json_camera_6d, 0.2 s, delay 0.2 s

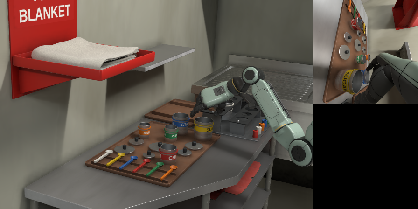R 195 38 1929, -26 54 80, -94 4 -33, 60, tips 19 2 149, 19 110 150, 8 53 89, -14 49 80. Base. Camera 716, 5 -95 -30
{"arm": {"position": [0.195, 0.038, 1.929], "rotation": [0.212, 0.842, -0.496, -0.943, 0.044, -0.329], "gripper": 0.060, "thumb": [0.019, 0.002, 0.149], "index": [0.019, 0.110, 0.150], "middle": [0.008, 0.053, 0.089], "ring": [-0.014, 0.049, 0.080]}, "base": [0.000, 0.000, 0.000]}

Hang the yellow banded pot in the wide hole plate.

{"arm": {"position": [0.196, 0.048, 1.933], "rotation": [0.213, 0.841, -0.498, -0.942, 0.043, -0.332], "gripper": 0.060, "thumb": [0.019, 0.002, 0.149], "index": [0.019, 0.110, 0.150], "middle": [0.008, 0.053, 0.089], "ring": [-0.014, 0.049, 0.080]}, "base": [0.000, 0.000, 0.000]}
